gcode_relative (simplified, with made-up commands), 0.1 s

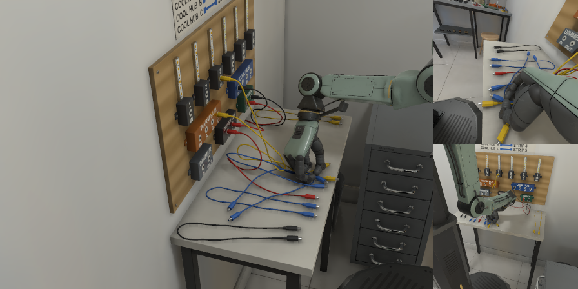R 324 138 -1, -36 -8 -93, 12 98 -14, 0, tips 23 47 127, 25 67 129, 8 53 78, -14 50 70. Base. Camera -223 1052 780, 61 -59 -53, -72 -69 -6

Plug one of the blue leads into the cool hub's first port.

G91 G1 X-0.4 Y0.3 Z3.5
M100 (thumb) 0.0 1.2 -0.8
M100 (index) 0.0 -1.0 -0.4
